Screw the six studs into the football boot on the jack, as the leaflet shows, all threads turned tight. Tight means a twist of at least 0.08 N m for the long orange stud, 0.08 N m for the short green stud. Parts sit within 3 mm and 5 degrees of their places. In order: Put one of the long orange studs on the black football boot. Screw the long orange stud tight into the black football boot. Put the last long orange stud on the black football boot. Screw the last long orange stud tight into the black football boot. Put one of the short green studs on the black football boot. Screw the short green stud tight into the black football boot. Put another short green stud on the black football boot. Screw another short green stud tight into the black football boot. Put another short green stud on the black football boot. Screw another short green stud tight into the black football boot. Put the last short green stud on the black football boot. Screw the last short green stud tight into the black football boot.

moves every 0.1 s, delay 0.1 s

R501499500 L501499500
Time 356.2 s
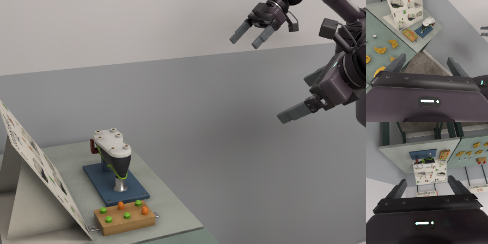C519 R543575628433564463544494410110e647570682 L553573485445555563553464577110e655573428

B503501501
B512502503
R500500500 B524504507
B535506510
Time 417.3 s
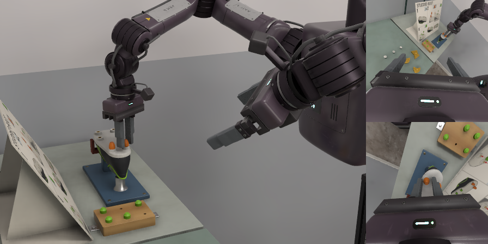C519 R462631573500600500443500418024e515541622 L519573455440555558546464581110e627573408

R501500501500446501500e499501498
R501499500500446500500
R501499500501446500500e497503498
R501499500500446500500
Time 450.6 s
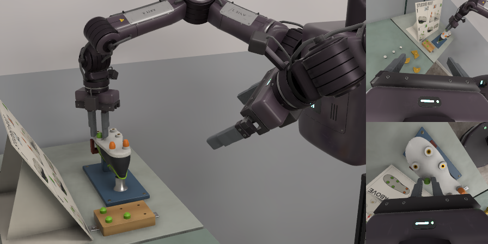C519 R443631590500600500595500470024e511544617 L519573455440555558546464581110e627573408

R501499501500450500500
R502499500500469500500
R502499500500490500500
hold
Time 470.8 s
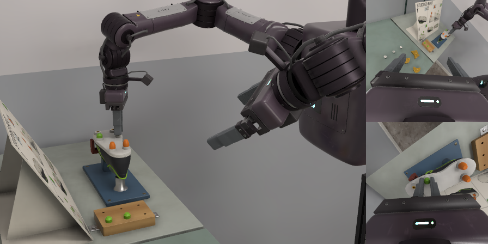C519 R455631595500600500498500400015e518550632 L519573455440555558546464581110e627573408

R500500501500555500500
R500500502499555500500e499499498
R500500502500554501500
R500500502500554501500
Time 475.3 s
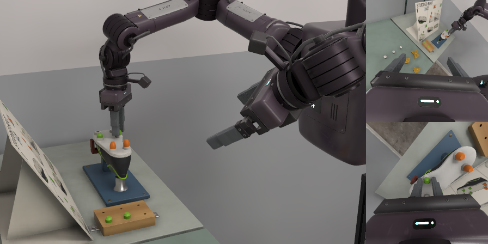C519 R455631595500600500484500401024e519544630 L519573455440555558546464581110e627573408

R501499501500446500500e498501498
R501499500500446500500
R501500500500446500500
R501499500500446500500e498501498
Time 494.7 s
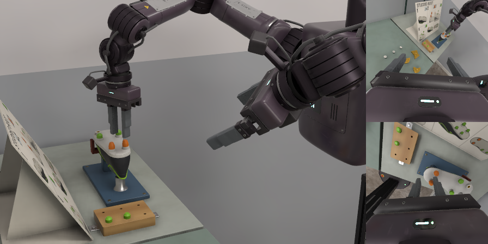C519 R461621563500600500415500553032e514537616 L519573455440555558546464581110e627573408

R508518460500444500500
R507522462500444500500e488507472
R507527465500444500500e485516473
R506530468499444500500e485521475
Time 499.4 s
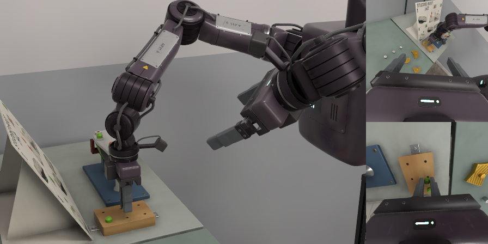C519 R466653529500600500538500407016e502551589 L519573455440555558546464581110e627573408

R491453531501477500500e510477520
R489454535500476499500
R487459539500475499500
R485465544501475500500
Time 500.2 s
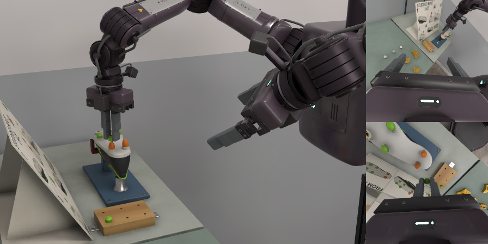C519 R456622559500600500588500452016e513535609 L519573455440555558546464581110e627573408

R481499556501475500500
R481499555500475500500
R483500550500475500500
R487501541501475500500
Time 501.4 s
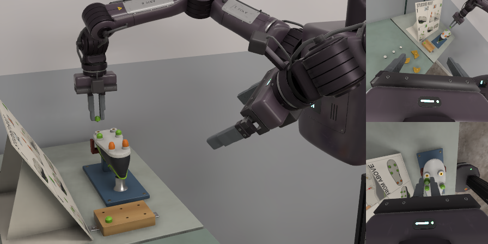C519 R440623602500600500595500532016e513540618 L519573455440555558546464581110e627573408

hold
R502499500
R502499499
R502499499
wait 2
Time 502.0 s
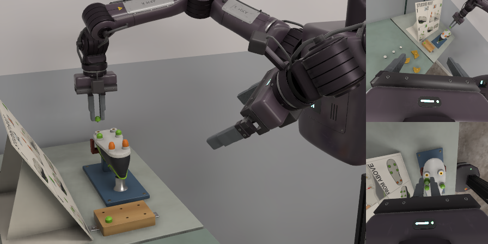C519 R440623601500600500595500532016e513540618 L519573455440555558546464581110e627573408

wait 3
R501505500
R501511501
R501513501
R501512501
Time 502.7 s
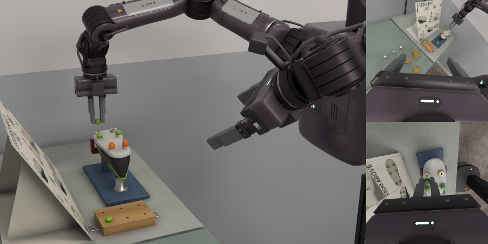C519 R440625601500600500595500532016e513541618 L519573455440555558546464581110e627573408

R501510501
R501507500
R501503500
R502502500
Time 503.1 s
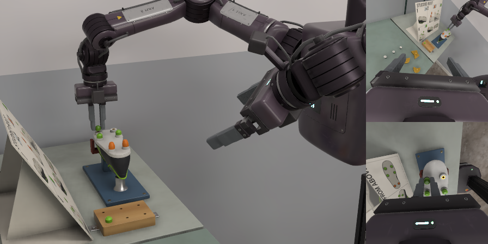C519 R440630601500600500595500532016e512543618 L519573455440555558546464581110e627573408

hold
hold
R501500500500523500500
R501500500500546500500
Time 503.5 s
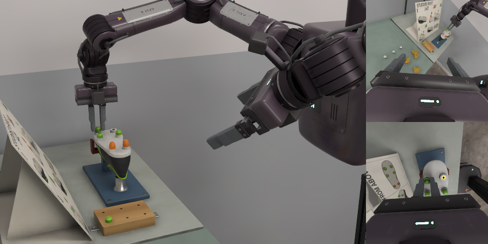C519 R440631601500600500595500532016e512544619 L519573455440555558546464581110e627573408

R501500500499553500500
R501500500499554500500
R501500501500554500500
R501500501500554501500
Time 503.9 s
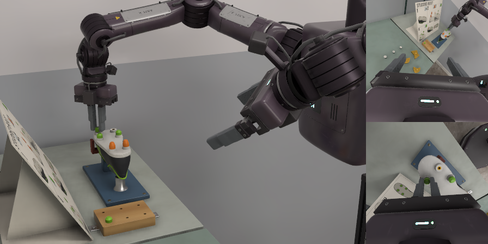C519 R440631601500600500590500457016e511548620 L519573455440555558546464581110e627573408

R501500501500554501500
R501500501500554501500
R501500501500554501500
R501500501499554500500e498501497
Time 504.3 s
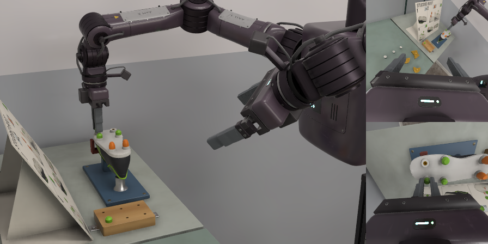C519 R440631601500600501529501404016e510552621 L519573455440555558546464581110e627573408

R501500501499554500500
R501500501500554501500e497500496
R501500501500554501500
R501500501500554500500e499499496
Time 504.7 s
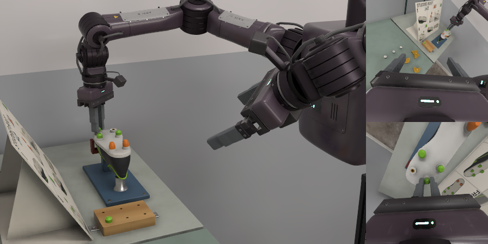C519 R440631601500600500448500415016e510552621 L519573455440555558546464581110e627573408

R501500501499554500500
R501500501500554501500e498501497
R501500501500554501500e498498496
R501500502500554500500
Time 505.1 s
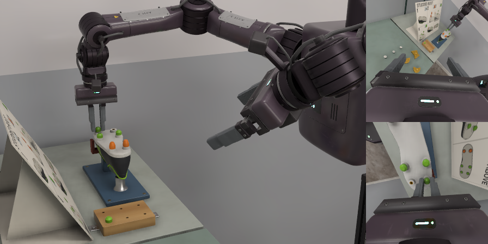C519 R440631601500600500402500481016e510552621 L519573455440555558546464581110e627573408

R501500501500554500500e498500496
R501500501500554501500
R501500501500554501500e498500497
R501500501500554500500
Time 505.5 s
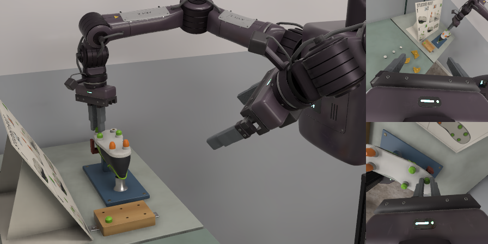C519 R440631601500600500420500560016e510552622 L519573455440555558546464581110e627573408

R501500501500554500500e498501496
R501500501500554501500e499498497
R501500501500554501500
R501500501499554501500e498502498
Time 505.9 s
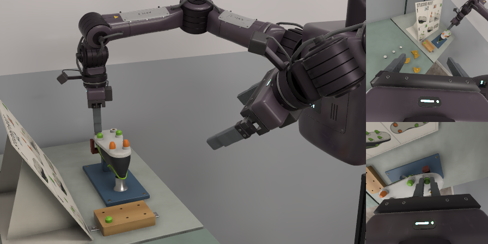C519 R440631601500600501492499600016e510552621 L519573455440555558546464581110e627573408

R501500501499554500500
R501500501500550500500e498501496
R501500501500531500500
hold
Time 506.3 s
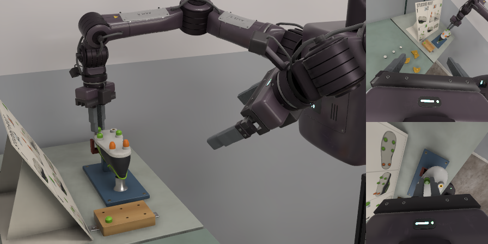C519 R440631601501600500566499575016e510552621 L519573455440555558546464581110e627573408

hold
R501500501500500501500
hold
hold
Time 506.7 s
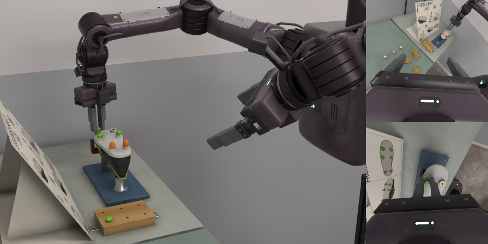C519 R440631601500600500573500569016e510552621 L519573455440555558546464581110e627573408

R501500501500500500510
R501500501500500500508
hold
hold
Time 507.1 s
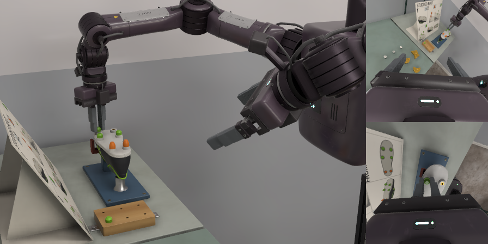C519 R440631601500600500573500568016e510552621 L519573455440555558546464581110e627573408

hold
hold
R502499500500496500500
R502499499500477500500
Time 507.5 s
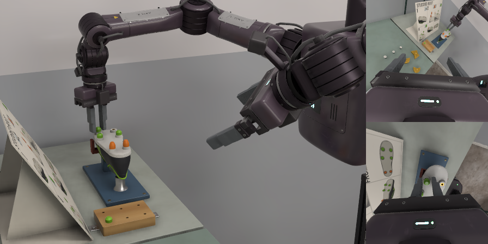C519 R440631602500600500572500569024e510552621 L519573455440555558546464581110e627573408

R501499499500456500500
R501499500500448500500
R501499500500446500500
R502499500500446500500e499492494
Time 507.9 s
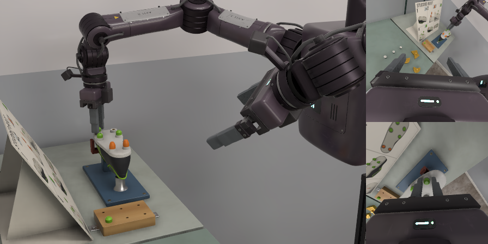C519 R440631601500600500515500599024e510551621 L519573455440555558546464581110e627573408

R502499500500446500500
R501499500500446500500
R501499500500446500500e499492492
R501499500500446500500
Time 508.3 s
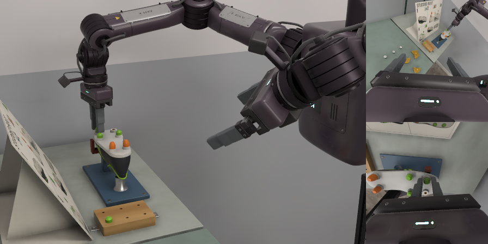C519 R440631601500600500436500577024e511548620 L519573455440555558546464581110e627573408

R502499501500447500500
R502499501500446500500e498501497
R501499500500446500500
R501500500500446500500e497503497
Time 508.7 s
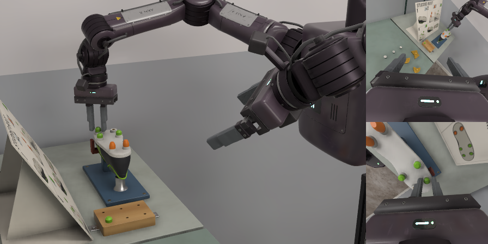C519 R440631601500600500401500515024e512546619 L519573455440555558546464581110e627573408

R501499500500446500500
R502499501501446500500e498502497
R502499500500446500500
R502500501500446500500e498501497
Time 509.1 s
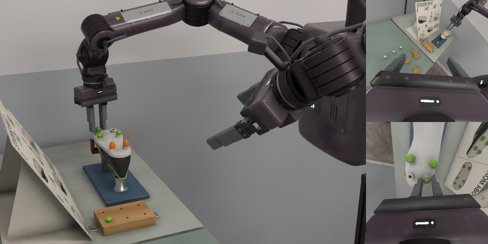C519 R440631601500600500430500429024e511546619 L519573455440555558546464581110e627573408

R501499500500446500500e498503498
R501499500500447500500
R501499501500446500500e498500497
R502499500500446500500
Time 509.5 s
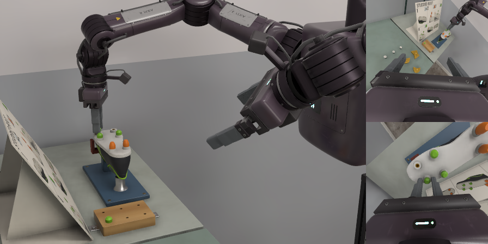C519 R440631601500600500505500400024e512546619 L519573455440555558546464581110e627573408

R502500501500447500500e498502497
R501499500500446500500e497504497
R501499500500446500500
R501499501500446500500e498501497
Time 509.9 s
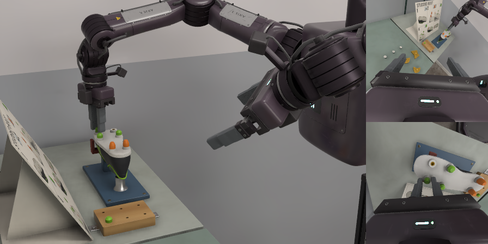C519 R440631601500600500578500437024e511546619 L519573455440555558546464581110e627573408

R502499501500446500500
R502499500500446500500
R501499500500450500500
R501499500500469500500
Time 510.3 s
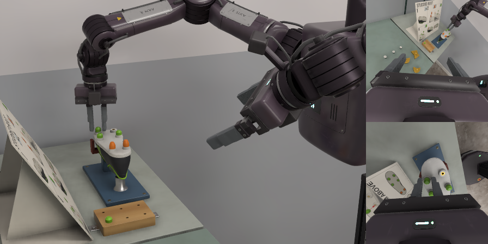C519 R440631601500600500599500515024e512544619 L519573455440555558546464581110e627573408

hold
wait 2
R501499501500500500476
hold
hold
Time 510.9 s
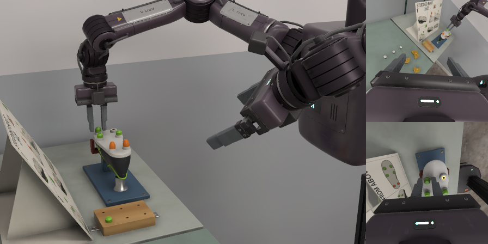C519 R440631601500600500595500532024e512543618 L519573455440555558546464581110e627573408

hold
hold
hold
R502500500500513500500
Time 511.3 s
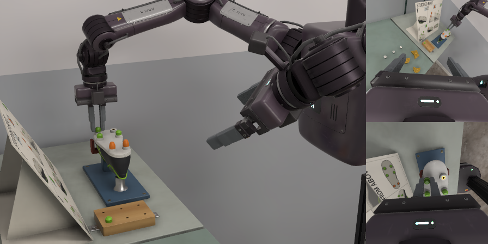C519 R440631601500600500595500532016e512543618 L519573455440555558546464581110e627573408

R502500500500535500500
R502500500500549500500
R501500500500553500500
R501500500500554500500
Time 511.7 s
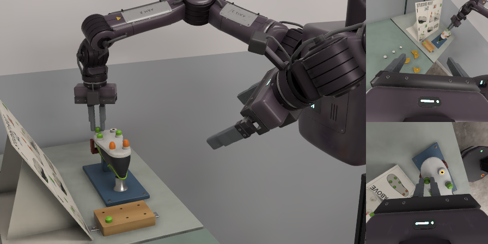C519 R440631601500600500600500497016e512546619 L519573455440555558546464581110e627573408

R501500500500554501500
R501500501500553501500
R501500501499553501500
R501500501500554501500
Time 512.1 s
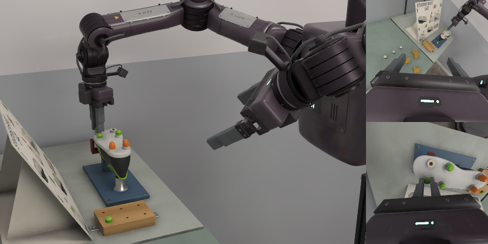C519 R440631601500600501557500418016e511550620 L519573455440555558546464581110e627573408

R501499501500554500500
R501499501499554500500e498499496
R501500501500554501500
R501500501500554501500e499500498
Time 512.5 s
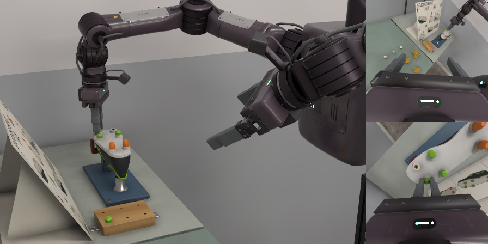C519 R440631601501600500477500403016e510552621 L519573455440555558546464581110e627573408

R501500501500554501500
R501500501500554500500e498501496
R501500501500554500500e498499495
R501500501500554500500e498499496
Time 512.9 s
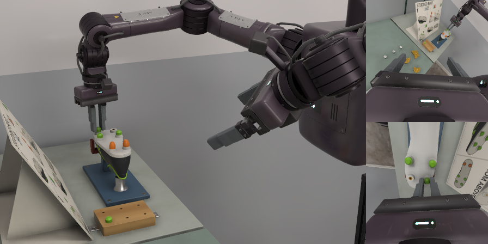C519 R440631601500600500412500452016e510552621 L519573455440555558546464581110e627573408

R501500502500554501500e498499497
R501500502500554501500
R501500502500554500500e498501496
R501500501500554500500
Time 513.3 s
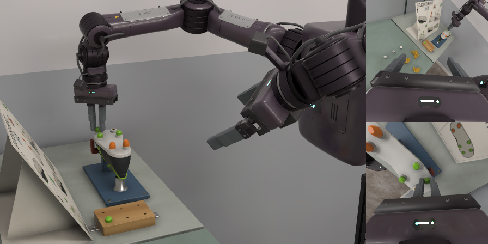C519 R440631601500600500405500532016e511552622 L519573455440555558546464581110e627573408

R501500501500554500500e498500496
R501500501500554500500
R501500501500554501500e498500497
R501500501500554501500e499498497
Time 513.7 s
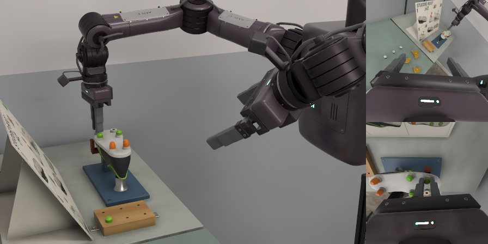C519 R440631601500600500461500592016e510552621 L519573455440555558546464581110e627573408

R502500501500554500500
R501500501500554500500
R501500501500554500500
R501500501500542501500
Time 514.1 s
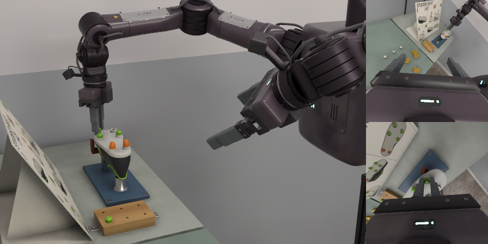C519 R440631601500600500542500591016e510553622 L519573455440555558546464581110e626573408

R501500500500519501500
hold
hold
R501500500500500500500
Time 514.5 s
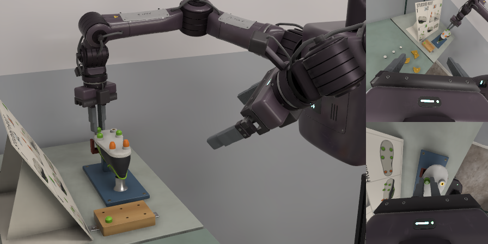C519 R440631601500600500573500569016e510554622 L519573455440555558546464581110e626573408

hold
hold
R501500501500500500510
R501500501500500500508
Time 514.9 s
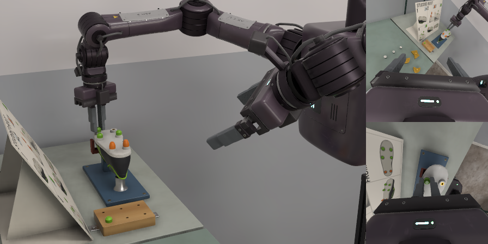C519 R440631601500600500573499569016e510554621 L519573455440555558546464581110e626573408

hold
hold
hold
R502499500
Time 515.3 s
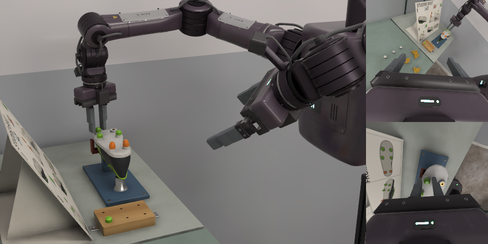C519 R440631601501600501573499569026e510554621 L519573455440555558546464581110e626573408

R502499499500488501500
R502499500500465500500e501494497
R501499501500450500500
R501498500500447500500
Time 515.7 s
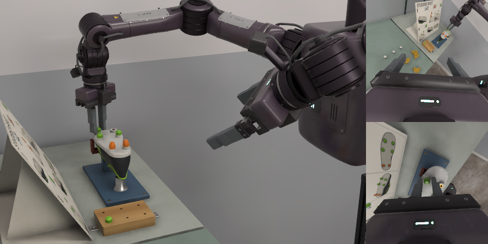C519 R440631601500600501553499585024e510552622 L519573455440555558546464581110e627573408

R502499500500446499500e499493493
R501499500500446499500
R501499500500446500500
R502500500500446500500e500492494
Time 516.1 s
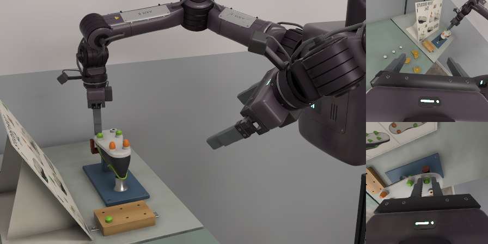C519 R440631601500600500473500596024e511549620 L519573455440555558546464581110e627573408

R502500500500446500500
R501499500500447500500
R501499501500447500500e498499496
R501499500500446500500e497503497
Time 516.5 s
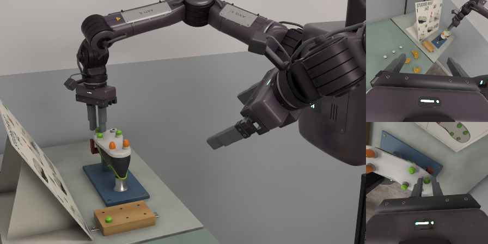C519 R440631601500600500411500545024e512546619 L519573455440555558546464581110e627573408

R501500501500446500500
R502499501500446500500e498501497
R502498500500446500500
R502500500500446500500e498500496
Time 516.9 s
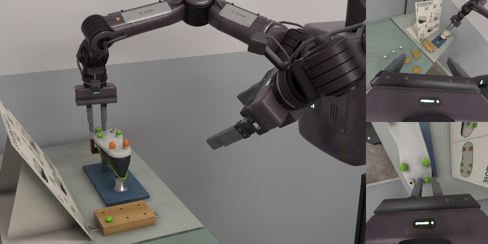C519 R440631601500600500407500463024e512546619 L519573455440555558546464581110e627573408

R501499500500446500500e497503497
R501499500500447500500
R501500501500446500500e498501497
R501499500500446500500
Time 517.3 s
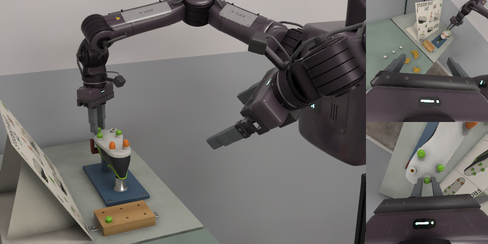C519 R440631601500600500464500407024e512545619 L519573455440555558546464581110e627573408

R502499500500446500500e498501497
R502499500500446500500e498504499
R501500501500446500500
R501500501500446500500e498500496
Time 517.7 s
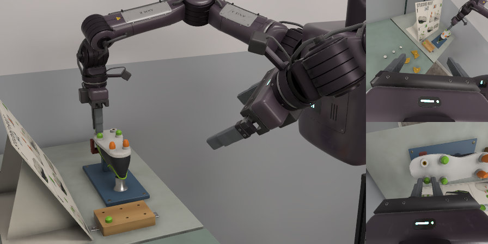C519 R440631601500600500546500411024e512546619 L519573455440555558546464581110e627573408

R501499500500446500500e498502497
R502499500500446500500e497503497
R502499501500446500500
R501499501500446500500
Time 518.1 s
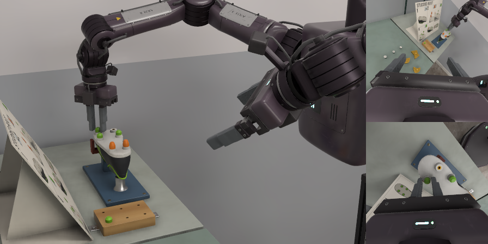C519 R440631601500600500597500474024e512546619 L519573455440555558546464581110e627573408

R501499500500459500500
R501499500500481500500
hold
hold
